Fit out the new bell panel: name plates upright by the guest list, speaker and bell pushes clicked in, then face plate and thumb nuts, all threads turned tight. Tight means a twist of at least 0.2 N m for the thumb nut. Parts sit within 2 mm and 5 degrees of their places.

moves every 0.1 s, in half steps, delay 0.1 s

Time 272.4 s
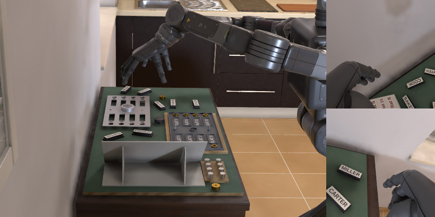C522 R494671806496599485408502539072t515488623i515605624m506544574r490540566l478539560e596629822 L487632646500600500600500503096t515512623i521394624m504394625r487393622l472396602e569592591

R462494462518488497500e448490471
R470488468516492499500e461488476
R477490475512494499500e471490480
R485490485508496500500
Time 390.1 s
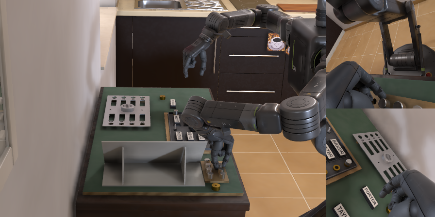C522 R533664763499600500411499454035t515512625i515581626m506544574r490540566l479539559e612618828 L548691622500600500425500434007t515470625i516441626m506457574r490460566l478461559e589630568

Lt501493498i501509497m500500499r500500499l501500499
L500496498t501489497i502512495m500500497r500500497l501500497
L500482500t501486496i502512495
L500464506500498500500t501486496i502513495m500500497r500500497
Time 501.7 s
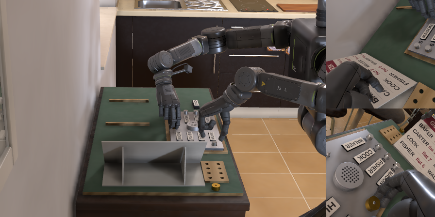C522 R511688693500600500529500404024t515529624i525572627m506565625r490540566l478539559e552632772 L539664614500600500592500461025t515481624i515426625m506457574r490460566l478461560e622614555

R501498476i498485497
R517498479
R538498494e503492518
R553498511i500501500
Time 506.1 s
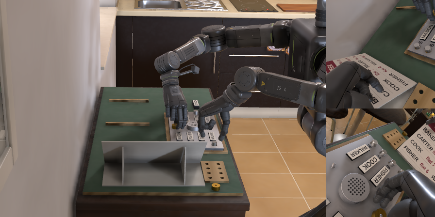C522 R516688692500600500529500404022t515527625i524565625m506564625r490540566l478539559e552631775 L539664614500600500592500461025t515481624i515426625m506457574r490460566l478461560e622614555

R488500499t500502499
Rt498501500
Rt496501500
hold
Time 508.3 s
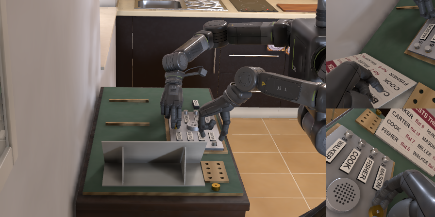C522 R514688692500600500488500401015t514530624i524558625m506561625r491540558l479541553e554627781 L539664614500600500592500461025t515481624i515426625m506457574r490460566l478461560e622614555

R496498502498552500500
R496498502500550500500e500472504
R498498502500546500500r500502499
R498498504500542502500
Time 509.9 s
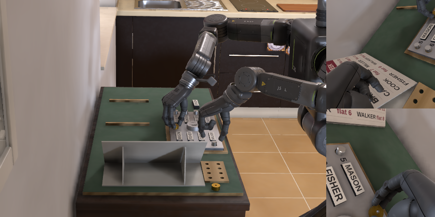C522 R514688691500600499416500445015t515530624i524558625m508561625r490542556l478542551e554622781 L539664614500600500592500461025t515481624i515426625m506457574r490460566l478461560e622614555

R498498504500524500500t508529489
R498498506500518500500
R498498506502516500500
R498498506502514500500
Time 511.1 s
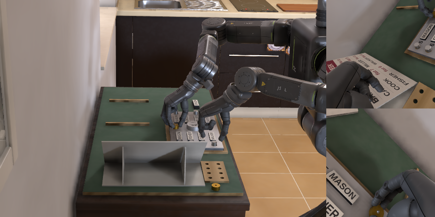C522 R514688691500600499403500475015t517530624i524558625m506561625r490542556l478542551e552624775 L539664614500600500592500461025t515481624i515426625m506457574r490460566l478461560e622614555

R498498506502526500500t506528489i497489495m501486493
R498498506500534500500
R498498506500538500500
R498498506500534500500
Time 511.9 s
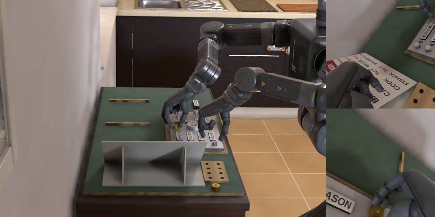C522 R514688691500600500400500508015t514530624i524558624m507562625r490542556l478542551e550627768 L539664614500600500592500461025t515481624i515426625m506457574r490460566l478461560e622614555

R498498508500514500500
R498498508502516500500t511528489m498484493
R500498508502514500500
R502498502500500500500
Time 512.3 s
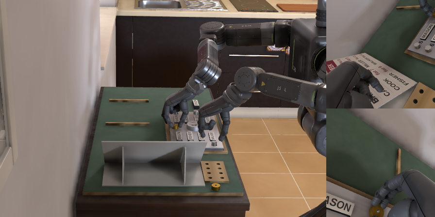C522 R514688691500600499401500515015t514530624i524558624m507562625r490542556l478542551e550627766 L539664614500600500592500461025t515481624i515426625m506457574r490460566l478461560e622614555

Rt512528489
hold
hold
hold
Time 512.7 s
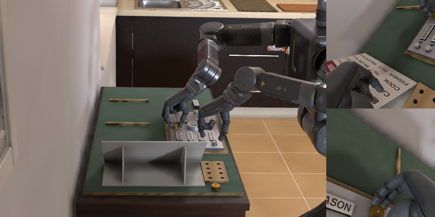C522 R514688691500600499401500514015t514530624i524558625m505561625r490542556l478542551e550627766 L539664614500600500592500461025t515481624i515426625m506457574r490460566l478461560e622614555

R500498504500504500500
R500498508500520500500
R497498510502534500500
R497498510502530500500t513528489
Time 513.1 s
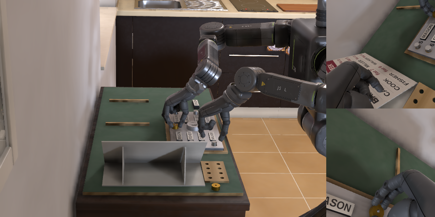C522 R514688691500600499401500516015t514530624i524558624m505561625r490542556l478542551e550627766 L539664614500600500592500461025t515481624i515426625m506457574r490460566l478461560e622614555

hold
hold
hold
hold
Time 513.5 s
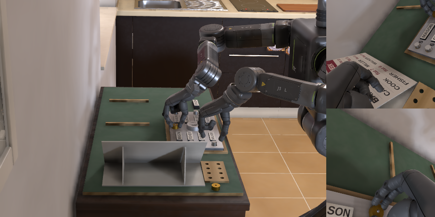C522 R514688692500600499404500529015t515530624i524558625m505561625r490542556l478542551e549628763 L539664614500600500592500461025t515481624i515426625m506457574r490460566l478461560e622614555

R502498502500500500500
hold
hold
hold
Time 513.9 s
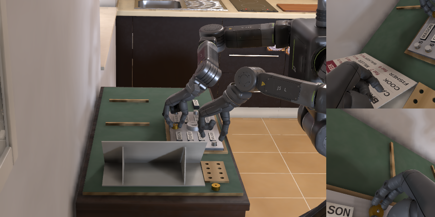C522 R514688692500600499404500528015t515530624i524559625m505561625r490542556l478542551e549628763 L539664614500600500592500461025t515481624i515426625m506457574r490460566l478461560e622614555

R502498502500500500500
hold
hold
hold
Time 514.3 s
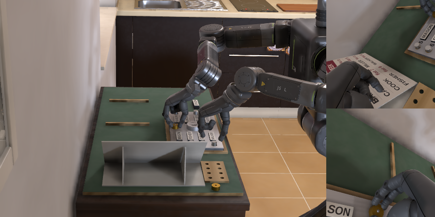C522 R514688692500600499404500528015t515530624i524559625m505561625r490542556l478542551e549628763 L539664614500600500592500461025t515481624i515426625m506457574r490460566l478461560e622614555

R500498506500504500500t509520493i497491497m500490495 L517496491502492500500t500504500i500497500
R498498508502506500500t503506499i499497499m500497499 L533494478504482498500i500496500
R497498510502506500500t500499500i500501500m500501500 L561500451508466498500t500504500
R500498508i500502500m500502500 L576514432510454499500
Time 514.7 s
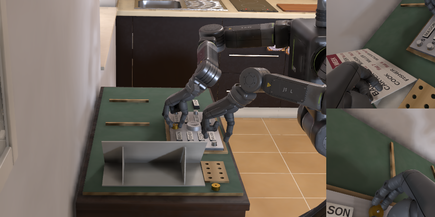C522 R513688692500600500404500529016t515529625i524559625m505561625r490542556l478542551e549628763 L543664611501600502595500469029t515484624i515423625m506457574r490460566l478461560e626616555

Rt501500499i500502500m500503500 L566548422512444499500
R502498504t500500499i500502499m500503500 L536578424512442499500
R500494502t500498499i500502499m500503500 L489596441514442499500
R498486502t500497500i500502500 L452592463512446501500
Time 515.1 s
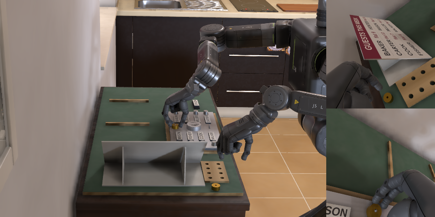C522 R514688693500600500405500530022t515527624i524563625m505564625r490542556l478542551e549628763 L553675596499599511600501506031t515485624i515422625m506457574r490460566l478461560e647623556

R498474500t500498500 L441568485508458500500
R500462506500496500500t500500501i500502501r500498503l500500502 L452542497506472502500
R507438524500486500500t500501500m501501500r500498506l500499503 L474518503502486502500
R515420549500474500500t500502500i499501500r500498506l500499503e512450571 L492510504
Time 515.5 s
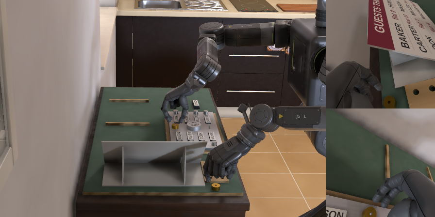C522 R513683693500600500404500529026t515525624i524565625m505565625r490541557l478542552e549626764 L542687593495598517595500531031t515485624i515422625m506457574r490460566l478461560e637620555

R523426583498468500500i499501500m501501501r500500503l501498505e530452610
R530446610500464500500r500500502e550464637 L502498502500500500500
R535468626500462498500r500500502l501499504e572480648
R535478630500462498500e590488645
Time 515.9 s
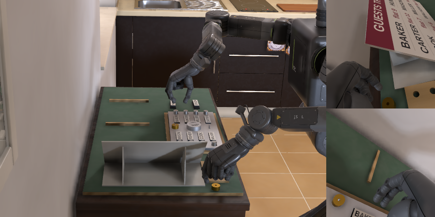C522 R518670710499600500400499507025t515526624i524566625m506567626r490540563l479539557e555618783 L542688593495598516595500532031t515485624i515422625m506457574r490460566l478461560e634620555

R535484630500464500500r500500502e608492640
R535484630500464500500r500500502l500500501
R535484630500464500500r500500502
R535484630500464498500
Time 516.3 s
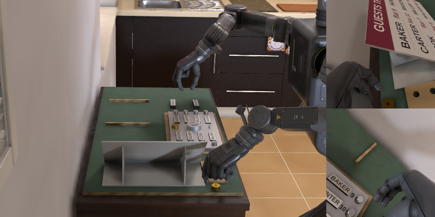C522 R526667735500600500402500482025t515526624i523566625m506566626r490540565l479539559e576616811 L542688593495598517595500532031t515485624i515422625m506457574r490460566l478461560e635620555

R531484624500464500500
R528486614500468500500
R521488585500476500500
R513492557500484500500
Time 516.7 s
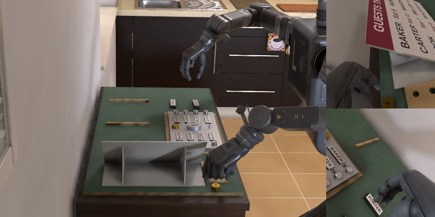C522 R532664758499600500408499460025t515526624i523566625m506566626r490540566l479539559e604616826 L542688593495598516595500532031t515485624i515422625m506457574r490460566l478461560e635620555

R505496526 L498500500
R499500510502496498500
hold
hold
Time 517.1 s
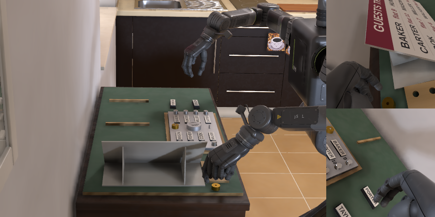C522 R534663763500600500411500455025t515526624i523566625m506566626r490540566l479539559e612617828 L542688593495598516595500532031t515485624i515422625m506457574r490460566l478461560e634620555

hold
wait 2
R498502500 L496500500
hold
hold
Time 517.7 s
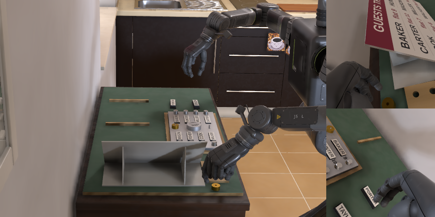C522 R534664763500600500411500455025t515526624i523566625m506566626r490540566l479539559e612617828 L542688593495599516595500532031t515485624i515422625m506457574r490460566l478461560e634619555

hold
hold
L500512500t500494500i500505500
L500526500
L500526500t500494500i500505500
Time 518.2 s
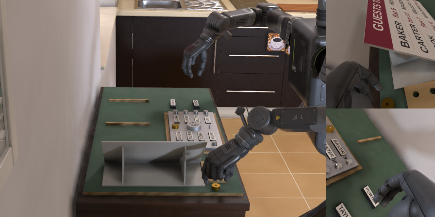C522 R534664763500600500411500455025t515526624i523566625m506566626r490540566l479539559e612617828 L542689593495599516595500532027t515483624i515424625m506457574r490460566l478461560e634619555

L500518502t500495500i500505500
Lt500496500i500505500
L500502500t500496500i500505500
Lt500496500i500505500
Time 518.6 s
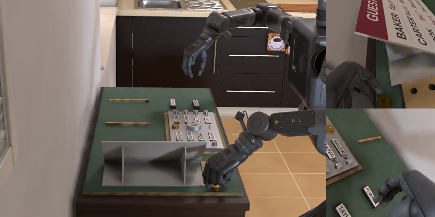C522 R533664763500600500411500455025t515526624i523566625m506566626r490540566l479539559e612617828 L542693593495598516595500532018t515477625i515430625m506457574r490460566l478461560e632619555

Lt500496500i500505500
Lt500495500i500505500
Lt500495500i500505500
Lt500495500i500505500
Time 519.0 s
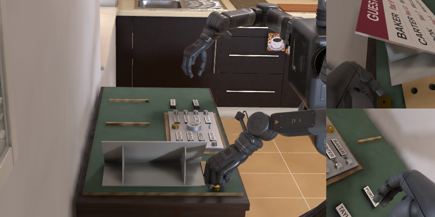C522 R533664763500600500411500455025t515526624i523566625m506566626r490540566l479539559e612617828 L542693593495598516595500532011t515472625i515435626m506457574r490460566l478461560e632619555

Lt500498499i500503499
Lt500494498i501507498m500500498r500500499l500500499
L500498500t501490497i502511497m500500497r500500497l501500497
L512490505500504500500t501488497i502511497m500500497
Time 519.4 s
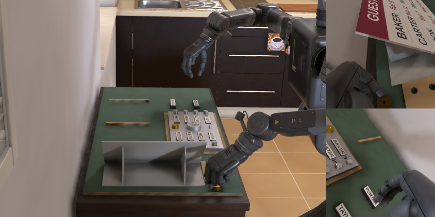C522 R533664763500600500411500455025t515526624i523566625m506566626r490540566l479539559e612617828 L542693593495599516595500532009t515471624i515437625m506457573r490460565l478461559e632619555

L525480513500514500500t501488497i502511497m500500497r500500497l501499497
L543470546500534500500t501487497m500500497r500500497l501499497
L553464583500554500500m500500497
L542466617500566500500t501488497m500500497r500500497l500500498
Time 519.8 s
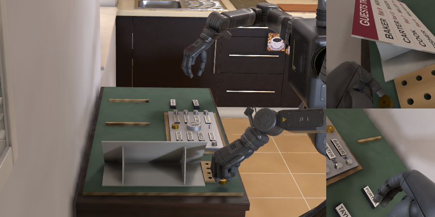C522 R533664763500600500411500455025t515526624i523566625m506566626r490540566l479539559e612617828 L548689598497599517598500518008t515470624i516437626m507457570r490460561l479460555e638620555

R498500500 L520472635500568500500i501512496m500500497r500500497l500500498
L500478646502568500500
L488482648502564500500m500500497r500499497l500499498
L480484647500560500500e349472516
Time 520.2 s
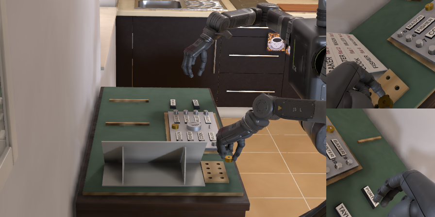C522 R534664763500600500411500455025t515526624i523566625m506566626r490540566l479539559e611617828 L553684624504599516596500473008t515470624i516437625m507457566r490460559l479460553e631619555

L476486647500558500500
L472488645500554500500m500499498r499499499l500499499
L470490647502552498500
L468494646502546500500e347480592
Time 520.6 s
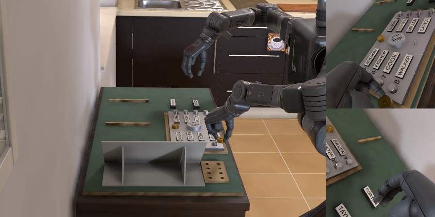C522 R533664763500600500411500455025t515526624i523566625m506566626r490540566l479539559e611617828 L549681653511599513578500438009t515470624i516437625m507456564r490459557l478459551e600613561

L466496644502542500500m500499499r500498499e360480604
L466500640500534500500e375488613
L467504628502528500500e400498609
L475506597502518502500
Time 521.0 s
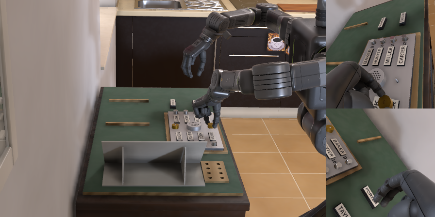C522 R533664763500600500411500455025t515527624i523566625m506566626r490540566l479539559e611617828 L543681682515598509559499419009t515470624i516437625m507455562r490457556l478458551e572610582

L483508561502508502500
L490508528
L498510506
hold
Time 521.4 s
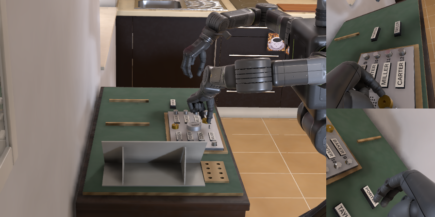C522 R533664763500600500411500455025t515526624i523566625m506566626r490540566l479539559e611617828 L540683694515599509553500415009t515470624i516437625m507455562r490457556l478458551e562611595

hold
hold
hold
hold
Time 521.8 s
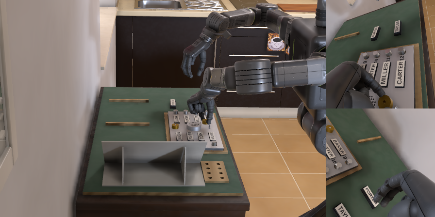C522 R533664763500600500411500455025t515526624i523566625m506566626r490540566l479539559e611617828 L540684693515598509554500416009t515470624i516437625m507455562r490457556l478458551e562612595

hold
L502498496
L502498494
L502498496
L502498498500502500500
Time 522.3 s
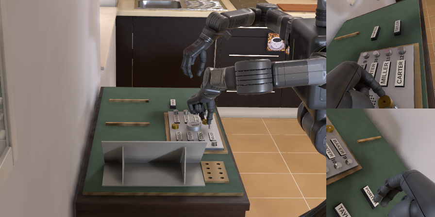C522 R533664763500600500411500455025t515526624i523566625m506566626r490540566l479539559e611617828 L540684693514599509554500416009t515470624i516437625m507455562r490457556l478458551e562612595

hold
hold
L504498498
L508498496
L514498497
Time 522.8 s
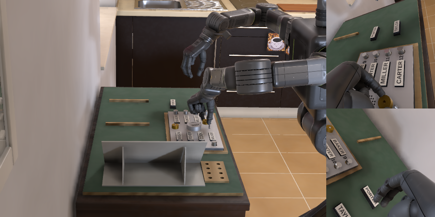C522 R533664763500600500411500455025t515526624i523566625m506566626r490540566l479539559e611617828 L541684693515599509553500415009t515470624i516437625m507455562r490457556l478458551e562612595

L514498499
L514498499
L512500499
L510504499
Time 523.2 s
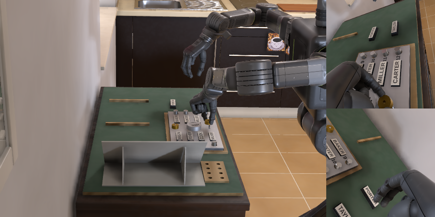C522 R533664763500600500411500455025t515526624i523566625m506566626r490540566l479539559e611617828 L543684693515599509553500415009t515470624i516437625m507455562r490457556l478458551e563612594

L504506498
L502508498
L500510498
L502512498
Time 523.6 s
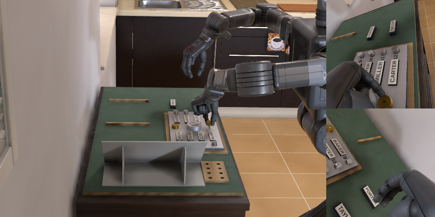C522 R533664763500600500411500455025t515526624i523566625m506566626r490540566l479539559e611617828 L544685693515599509553500415009t515470624i516437625m507455562r490457556l478458551e563613594

L502512498
L502508500
hold
L502500498
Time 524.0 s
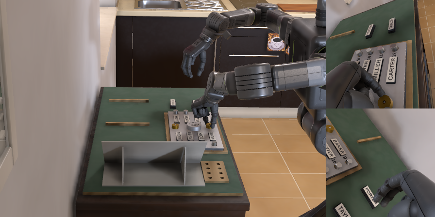C522 R533664763500600500411500455025t515526624i523566625m506566626r490540566l479539559e611617828 L544688693515598509553500415009t515470624i516437625m507455562r490457556l478458551e562615594

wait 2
Rt500496500i500505500m500505500 Lt501493498i501507498
Rt500490500i500511500m500511500 Lt500499500i500501500
Rt500490500i500511500 Lt500501500i500499500
Lt500502500i500499500
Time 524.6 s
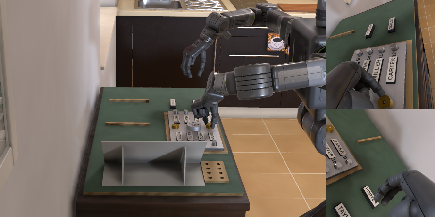C522 R533664763500600500411500455033t515523624i523571625m506571626r490540566l479539559e611617828 L544688693515599509553500415010t515471624i516437625m507455562r490457556l478458551e562615594

Lt500502500i500498500
Lt500503500i500498500
L500498498t500503500i500496500m500501503r500502502l500501502
Lm500502507r500501504l500501503
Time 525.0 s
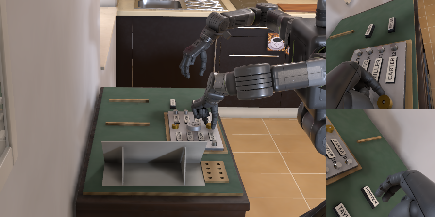C522 R533664763500600500411500455047t515516624i524578625m506577626r490540566l479539559e611617828 L544688693515599509553500415015t515474625i515434626m507455562r490457556l478458551e562615594

Lm500501508r500502507l501503504
Lm500501507l501501505
Lm500500505r500500504
Lm500500502r500500502l500500503
